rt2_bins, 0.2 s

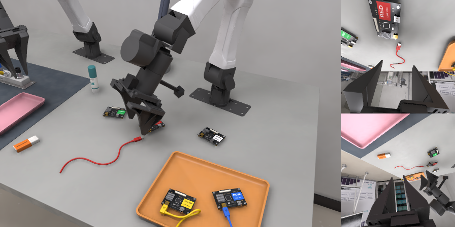R 468 -103 163, 12 61 -78, -99 17 -2, 26. L 360 209 64, 53 -24 -81, 41 91 0, 75. Camera 781 602 531, -65 -45 -61, -57 82 0

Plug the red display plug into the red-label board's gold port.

0 128 128 128 128 128 128 168 128 125 118 128 128 125 0
